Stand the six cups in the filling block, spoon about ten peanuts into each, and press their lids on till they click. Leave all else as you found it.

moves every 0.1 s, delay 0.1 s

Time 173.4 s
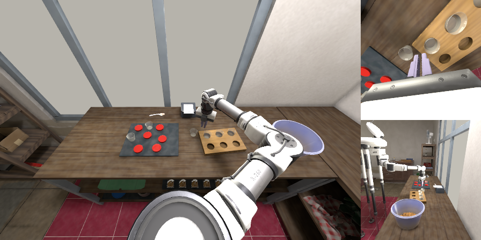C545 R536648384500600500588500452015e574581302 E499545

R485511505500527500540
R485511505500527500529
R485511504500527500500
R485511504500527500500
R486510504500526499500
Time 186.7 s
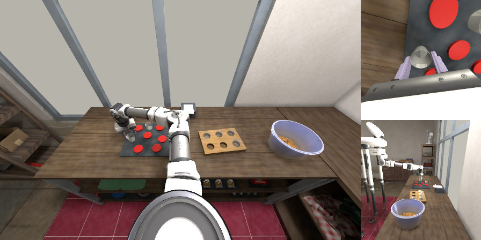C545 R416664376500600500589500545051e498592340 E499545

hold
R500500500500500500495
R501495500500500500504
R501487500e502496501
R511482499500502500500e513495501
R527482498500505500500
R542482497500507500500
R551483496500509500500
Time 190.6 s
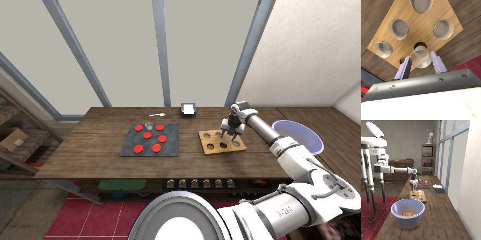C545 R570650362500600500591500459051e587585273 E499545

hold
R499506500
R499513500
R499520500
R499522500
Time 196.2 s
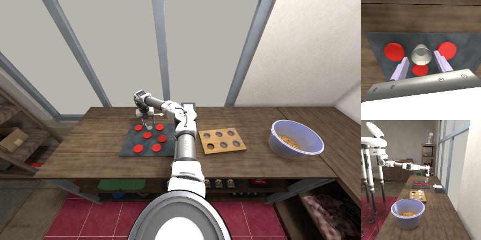C545 R441661403500600500597500524065e506590340 E499545

R500505500500500500495
hold
R500500500500500500495
hold
R500500500500500500495
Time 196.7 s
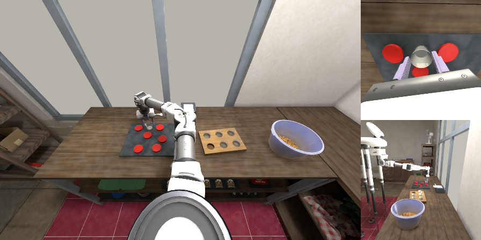C545 R441663403500600500597500524055e505592340 E499545

hold
R500500500500500500495
hold
R500500500500500500495
R500500500500500500504
R500498500
R501491500
R504484499500501500500
R516480494500503500500
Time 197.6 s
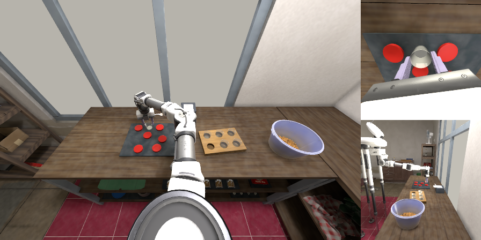C545 R441662403500600500597500524051e506591340 E499545

R530480488500505500500
R542481484500506501500e551494492
R548483481500507501500e554496488
R550487480500507500500
R551489479499507500500
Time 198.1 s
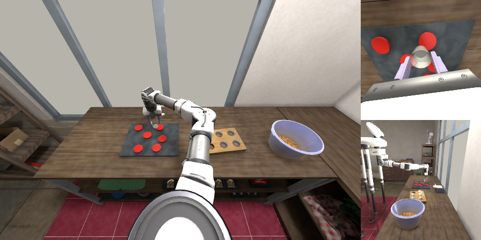C545 R458652396500600501599500515051e526587337 E499545

R552492479499507500500
R552494480499507500500
R552497479500507500500
R552499479500507500500
R552500479499508500500
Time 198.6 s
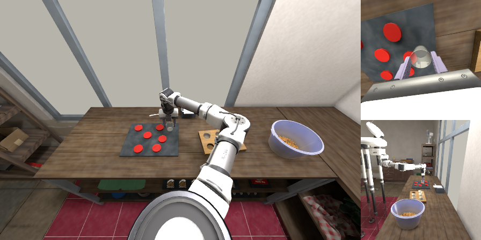C545 R485649385500600501600500502051e552585324 E499545

R552501479499508500500e536503466
R552502479499507499500
R552503479500507499500
R552503479500507500500
R552502479500507500500
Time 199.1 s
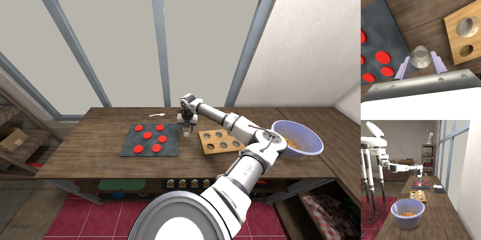C545 R515650373500600501599500487051e574585301 E499545

R552501479499507500500
R551501480499507500500e520500462
R547500481500507500500e517502463
R541499483500506500500
R531499488500504500500
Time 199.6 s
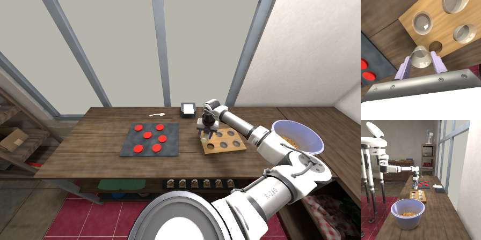C545 R539650364500600500597501476051e583585284 E499545

R520500492500503499500
R510500496
hold
R501500500
hold
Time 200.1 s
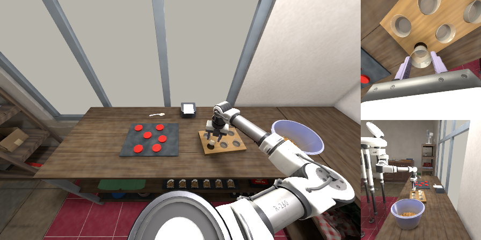C545 R549650360500600500596500472051e586584277 E499545

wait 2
R499506499
R499512498
R499519498
R499523499
R499522500
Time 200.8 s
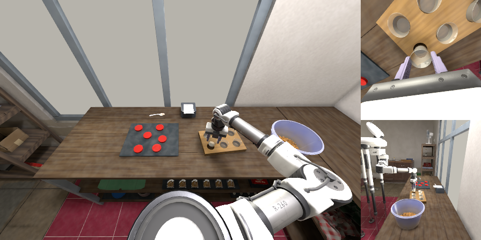C545 R548654359500600500596500472051e586586277 E499545

R499518499
R500513500
R500510500
R500506500
R500503500500500500515
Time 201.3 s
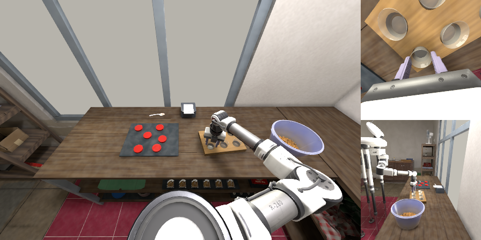C545 R548663359500600500596500472051e585590277 E499545

hold
R500501500
hold
hold
hold
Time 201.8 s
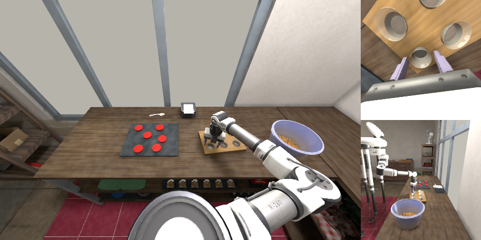C545 R548664359500600500596500472066e585591277 E499545

R500492500
R498484500500500500475
R488479503501502500500e500494503
R475481506502505499500e497496511
R460489510503507499500e493501520
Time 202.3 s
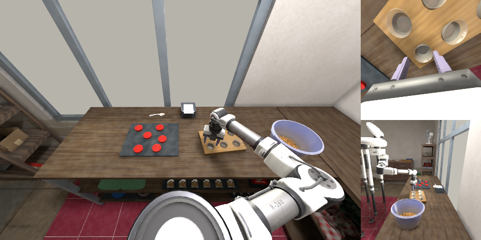C545 R545657360500600502595500470055e585588278 E499545

R451497512504508498500
R446501513505508498500
R446501513505509498500
R446501513505509498500
R446501512505509498500e476505538
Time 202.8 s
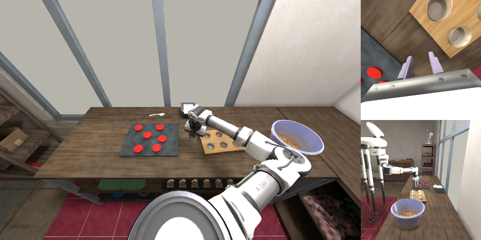C545 R519656366505600509590500455041e579589293 E499545

R447501512505508498500e471507539
R447501513504508498500e468506539
R447501513504509497500e463504540
R446501512505509497500e460505538
R447500512505509497500
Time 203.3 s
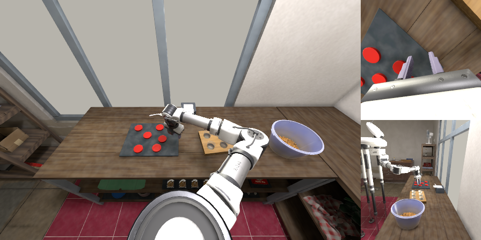C545 R490656372512598515581499442041e563592314 E499545

R447500512504509497500
R447501512504508497500
R447501512504508497500
R447501512504509497500e445503524
R447501511504509496500e442504520
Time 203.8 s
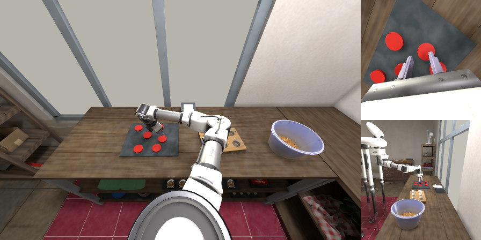C545 R462657379520596520571500430041e537592332 E499545

R447501511504508496500
R447501511504508496500
R448501511503509496500
R449501511503508496500
R452500511503507497500
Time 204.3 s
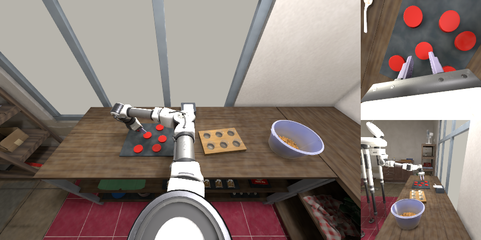C545 R435657385531593521558499419041e504593340 E499545

R458500509503507497500
R469500507502505498500
R480500504502503499500
R491500503
hold
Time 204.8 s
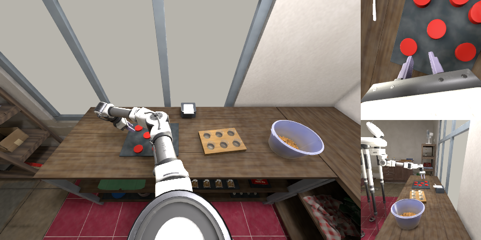C545 R417657388536591521550500414041e478592337 E499545

R500500501500500500500
hold
hold
hold
B501503498
B502507493
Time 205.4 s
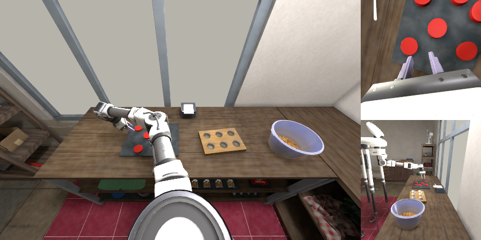C545 R417657389536591521550500413041e477592337 E499545

B504513488
B505519484
B507524480
B508528476
B510532472
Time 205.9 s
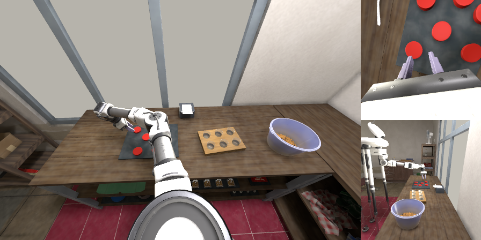C545 R417657389536591521550500414041e477592337 E499545

B511535469
B512538466
B513541464
B514542462
B514543462
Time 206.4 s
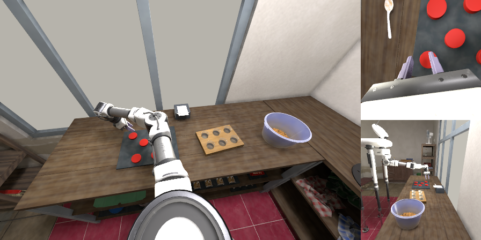C545 R417657389536591521550500414041e477592337 E499545

B514543462
B513543462
B513542463
B513540465
B512538467
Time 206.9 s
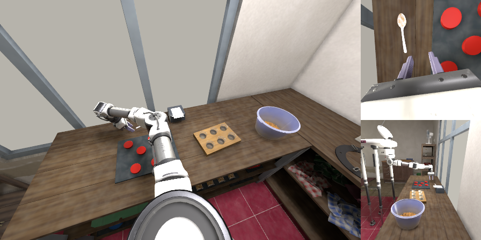C545 R417657389536591521550500413041e477592337 E499545

B511535469
B509531472
B508526476
B506522481
B505517485
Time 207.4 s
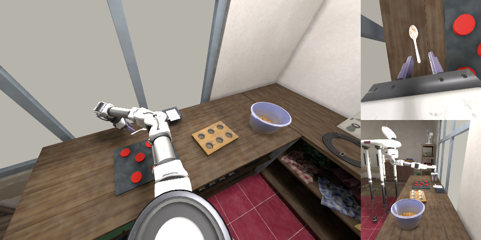C545 R417657389536591521550500413041e477592337 E499545

B504512490
B502506495
hold
hold
R498504498
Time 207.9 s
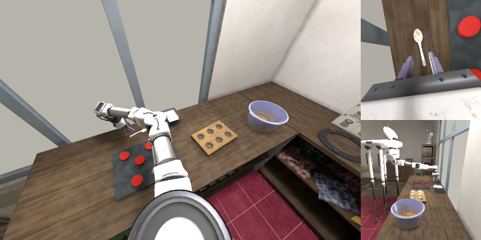C545 R417657389536591521550500413041e477592337 E499545

R495510497
R495512497
R496510498500499500500
R498506499
R498503499
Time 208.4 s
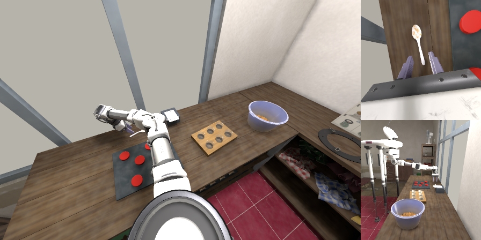C545 R415661388536591521551500414041e475594336 E499545

hold
hold
hold
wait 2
R504503502502500496500
R508507504504500492500
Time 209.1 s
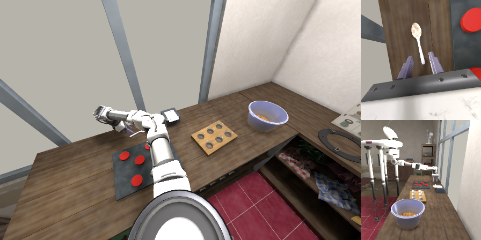C545 R415662387536591522551500414041e474594336 E499545

R511511506506499489500
R513512508508499488500
R512513507508499487500
R510513506507500488500
R508512504506500491500
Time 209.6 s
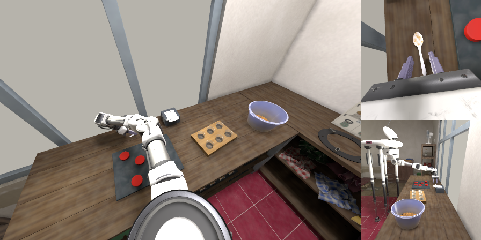C545 R420667391552579531552500414041e468597333 E499545

R506510503504500493500
R504506502502500496500
R501502501501500498493
hold
R500501500
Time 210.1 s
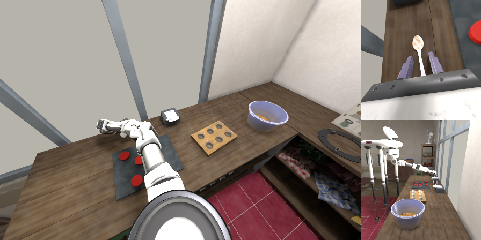C545 R423672392560571536551500414041e463600330 E499545

hold
R500500500500500500493
hold
R500500500500500500493
hold
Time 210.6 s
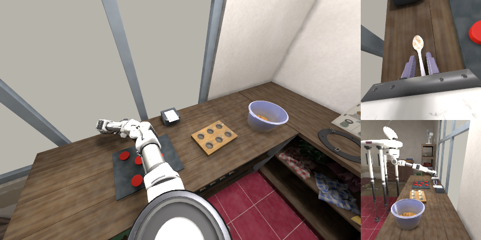C545 R423672392561571536552500414028e463600330 E499545

R500500500500500500493
hold
R500500500500500500494
hold
R500500500500500500497
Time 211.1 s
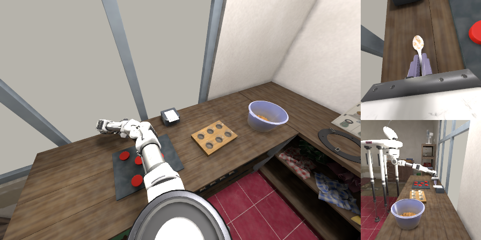C545 R423672392561571536552500414008e463600330 E499545

hold
hold
hold
R500492500
R501482500
R508473500500501501500
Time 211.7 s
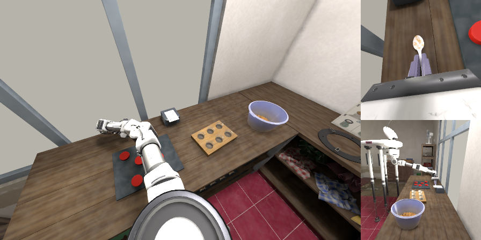C545 R423671392561571536552500414007e463600331 E499545

R517470499499503503500
R532473499497506505500
R544478498496508507500e554477518
R551481498496509508500e558469515
R553481497496510509500e560472510
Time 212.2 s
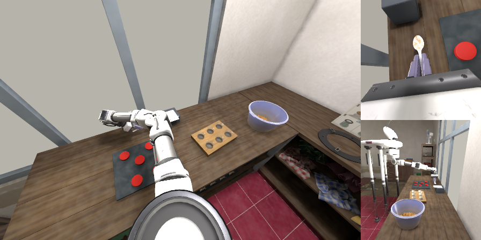C545 R435657391558576530546500411007e481589338 E499545

R553482497496510509500
R552482497496510509500
R552482498496510509500
R552482497497510509500
R552482497497509509500e553473487
